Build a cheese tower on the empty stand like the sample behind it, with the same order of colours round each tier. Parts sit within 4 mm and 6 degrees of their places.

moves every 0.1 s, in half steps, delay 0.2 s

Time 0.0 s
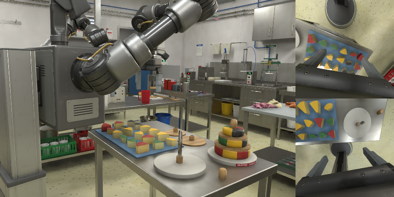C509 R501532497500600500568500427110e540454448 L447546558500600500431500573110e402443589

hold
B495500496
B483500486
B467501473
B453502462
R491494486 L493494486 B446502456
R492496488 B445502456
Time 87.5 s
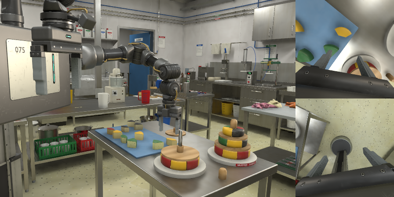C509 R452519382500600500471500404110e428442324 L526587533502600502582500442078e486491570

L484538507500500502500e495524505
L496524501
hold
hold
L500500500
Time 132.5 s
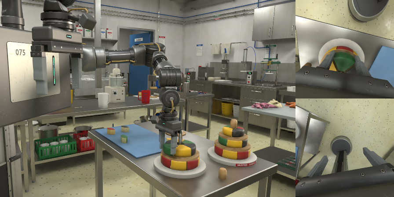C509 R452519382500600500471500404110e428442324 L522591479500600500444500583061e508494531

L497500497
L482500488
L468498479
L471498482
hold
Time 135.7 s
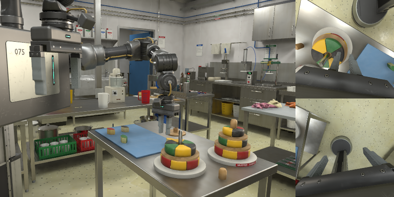C509 R452519382500600500471500404110e428442324 L520577496497600496421500562026e499487551

L529518613489422504500e435522584
L529516613487420501500
L531516613488418499500
L531518613488418497500
L533516611489418496500
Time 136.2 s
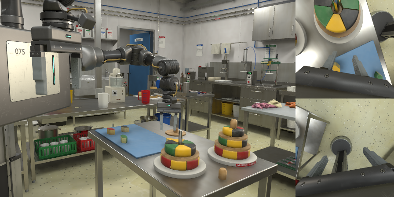C509 R452519382500600500471500404110e428442324 L527582524499599485400500502050e484493573

L533514611489420494500
L532512615490420492500
L532512617492422490500
L533512622494424490500
L534512626494426490500
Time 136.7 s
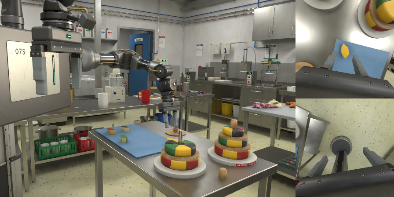C509 R452519382500600500471500404110e428442324 L534586552516597479422499437050e468500585

L538510629496430489500
L537510633498436489500
L535512632498450491500
L532518628499464494500
L527528602501480496500e537508479
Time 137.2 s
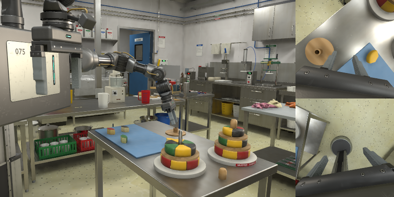C509 R452519382500600500471500404110e428442324 L542588583533594490472500404050e461503590

L521538574e544512475
L512536539
L505530513
L500518500
hold
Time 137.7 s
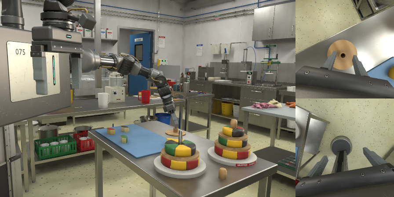C509 R452519382500600500471500404110e428442324 L547595606537593496489500401050e468505585

hold
hold
hold
hold
L498520498
L498538498
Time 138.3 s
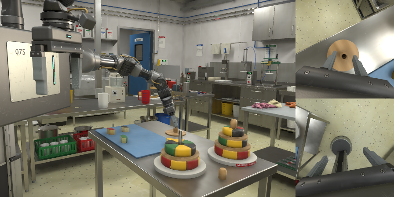C509 R452519382500600500471500404110e428442324 L548598607537593496489500401050e469506585

L498548498
L500542500500500500473
L500526500
hold
hold
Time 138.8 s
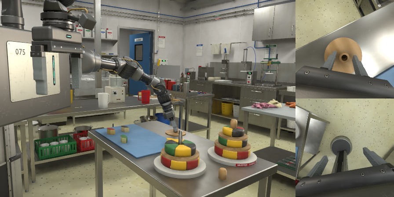C509 R452519382500600500471500404110e428442324 L547606606537593496489500401043e471510583

hold
hold
L500496500500500500495
L499482494
L497464483
L494446450
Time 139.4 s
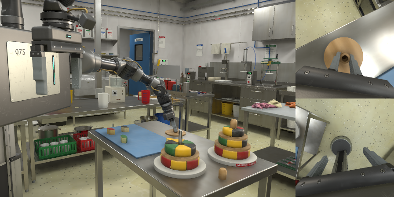C509 R452519382500600500471500404110e428442324 L547607606537593496489500401027e472511582

L491438416
L489438389
L487442379
L487448372
L487450370
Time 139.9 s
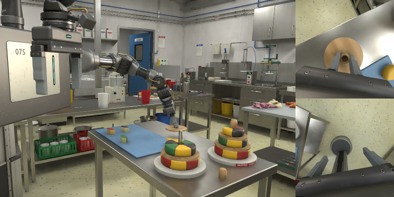C509 R452519382500600500471500404110e428442324 L546595592537593496489500401027e464504588

L487452370
L487452370
Re500500500 L487452370e535478479
L487452372
L488452373
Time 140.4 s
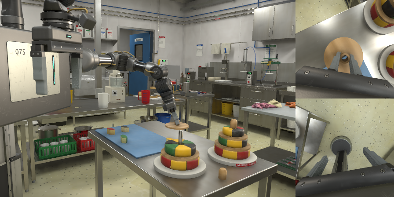C509 R452519382500600500471500404110e428442324 L543583562538593496489500401027e464501588

L487452372
L487450372
L488448373e569460437
L487450372e571454427
L487454372e569440417
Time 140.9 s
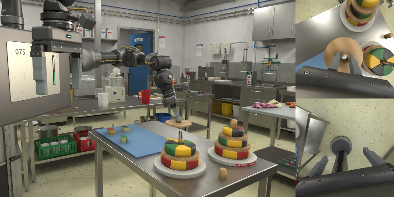C509 R452519382500600500471500404110e428442324 L541571531537593496489500401027e477495579

L485462372e569432400
L487472379e561434397
L489492397e551462407
L491510420e538486426
L494524454e524502456
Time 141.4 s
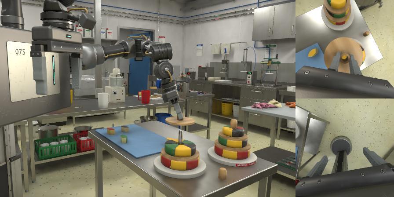C509 R452519382500600500471500404110e428442324 L538561500537593496489500401027e494481558

L498524479e512508480
L498516498
hold
hold
hold
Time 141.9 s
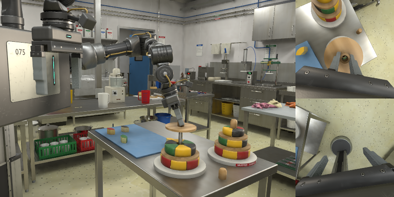C509 R452519382500600500471500404110e428442324 L537565489537593496489500401027e500480547

hold
L502504498
L502512498
L502518498
L500522500
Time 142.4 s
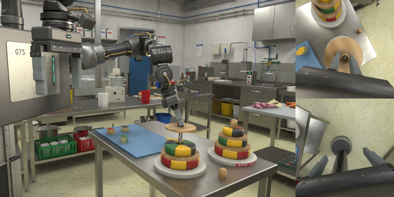C509 R452519382500600500471500404110e428442324 L537565489537593496489500401027e500481547

L500532500
L500542502
L500548500
L500548500
L498538500
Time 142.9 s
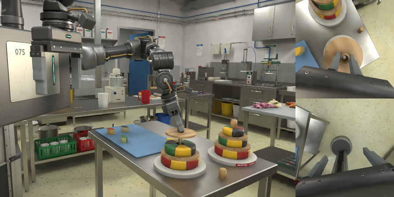C509 R452519382500600500471500404110e428442324 L537572488537593496489500401027e501485546

L498526500
L500514500
L500510500
hold
hold
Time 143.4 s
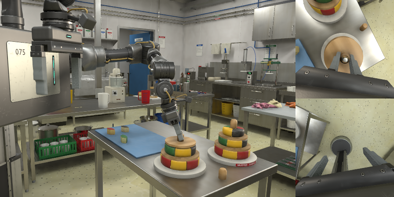C509 R452519382500600500471500404110e428442324 L538581488537593496489500401027e502491546

hold
L498498500500500500525
hold
hold
L500500500
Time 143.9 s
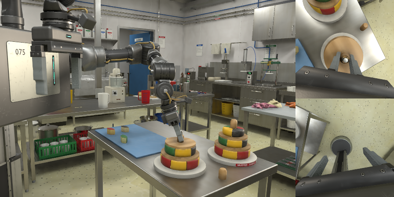C509 R452519382500600500471500404110e428442324 L537581488537593496489500401032e503491546

L498500502
L482492506500498502500
L460482516499496504500
L430480540502488511500e483476529
L403488569503480517500e471476549
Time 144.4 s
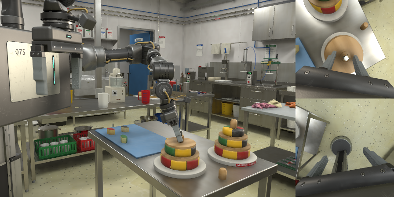C509 R453519382500600500471500404110e428442324 L535580489537593496490500401052e502491546

L394500592501470525500
L394514604500466529529
L398522611497464532500
L400530614497464532500
L402532614496466530500
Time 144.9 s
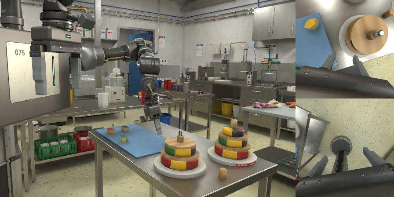C509 R452519382500600500471500404110e428442324 L512580507521598502510499401057e494488559

L407530611495472523500e392536604
L408522613497482516500
L410514614498490510500
L412512612
L420516608
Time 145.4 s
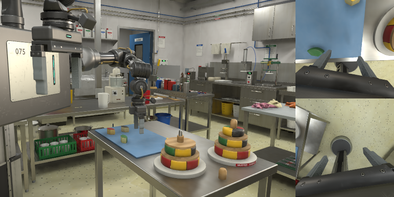C509 R452519382500600500471500404110e428442324 L489586534501600500532499405081e469497584

L434528590e368534543
L448540569e407508525
L473540539e457488511
L490532516
L502518502
